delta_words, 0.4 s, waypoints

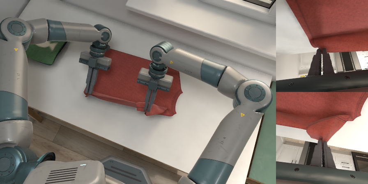R 45 1044 325, -17 83 -54, 95 0 -31, 4. L -215 1103 424, -25 63 -74, 95 1 -32, 5. Base. Camera 1163, 0 94 35, 100 0 0

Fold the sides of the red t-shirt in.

R left 7 down 4 near 21 tipaway 1 close 3 L left 4 near 8 tipaway 2 tipright 1 open 1 B500500500
